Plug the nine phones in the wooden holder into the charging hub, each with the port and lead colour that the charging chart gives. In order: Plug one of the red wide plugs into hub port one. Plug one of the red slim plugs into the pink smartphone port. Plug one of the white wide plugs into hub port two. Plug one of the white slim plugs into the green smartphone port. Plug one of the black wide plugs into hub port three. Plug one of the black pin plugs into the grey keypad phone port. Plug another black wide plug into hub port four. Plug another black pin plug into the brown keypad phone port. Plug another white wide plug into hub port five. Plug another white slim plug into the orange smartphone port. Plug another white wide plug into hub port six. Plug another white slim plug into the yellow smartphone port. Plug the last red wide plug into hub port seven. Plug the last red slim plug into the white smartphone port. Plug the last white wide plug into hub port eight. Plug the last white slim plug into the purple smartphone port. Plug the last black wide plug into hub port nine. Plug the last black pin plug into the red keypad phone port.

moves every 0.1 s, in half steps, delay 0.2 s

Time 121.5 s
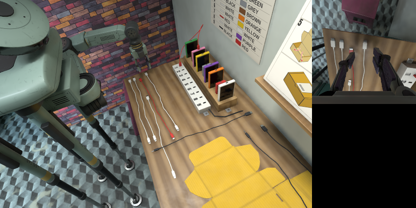C548 R446683485500600500590500543050e356623474

hold
hold
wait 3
R500512500500504500473
R500524500500508500500
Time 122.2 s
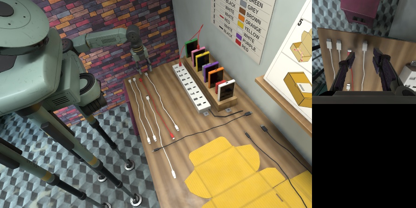C548 R446685485500600501590500543050e356624475

R502528499498510501500
R503524500498510501500
R501516502
R500508500
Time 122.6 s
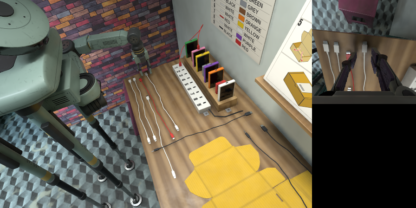C548 R446690485500600500593500538031e357627476

R499510498
R500520500
R500516500
hold
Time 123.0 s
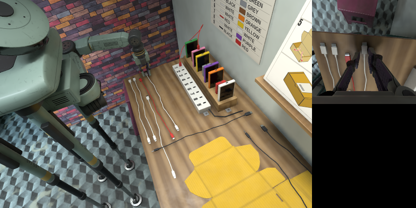C548 R446693485499600500593501537023e357628476

hold
R500500500500500497489
hold
R500500500500500500500
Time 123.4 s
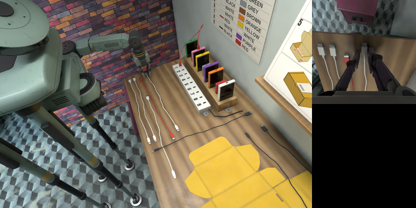C548 R446694485500600500593500537022e356628476

hold
hold
R500500500500500500496
hold
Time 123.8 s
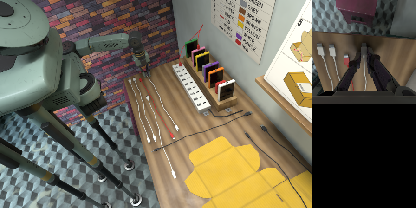C548 R446694485500600500593500537015e357628476

hold
R500472500
R500438500
R500400500e504462492
R505382496498506501500e511450491
R526388481498530501500e531456503
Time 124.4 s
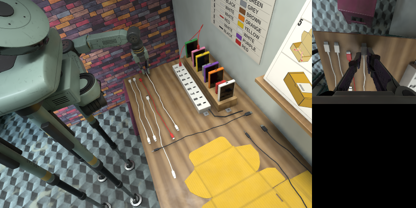C548 R446682485501600500593499537015e356623474

R551412462500558500500
R572450446500580500500
R580482440500590500500
R582500439500592500500
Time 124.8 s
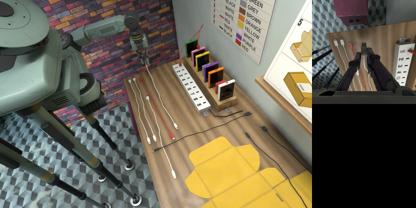C548 R455663478501600500600499502015e366617477

R580502437500592500500
R580500437500594500500
R582502436500594500500
R579518441499588498500
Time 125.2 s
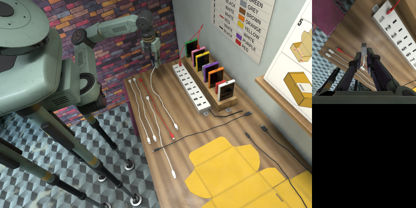C548 R472663465500600500578501438015e386619483

R571540445499580498500e579510506
R549576461499556498500e546516505
R524598482500528497500
R506594495499510498500
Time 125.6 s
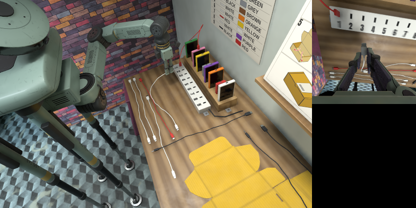C548 R486671454499600500534500406015e403622484

R500570500
R497538500
hold
hold
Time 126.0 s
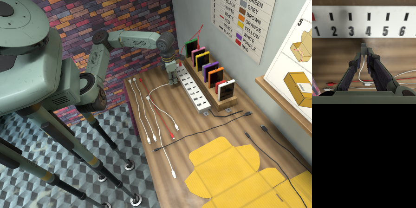C548 R487687453500600500530500405015e403629486

hold
hold
hold
hold
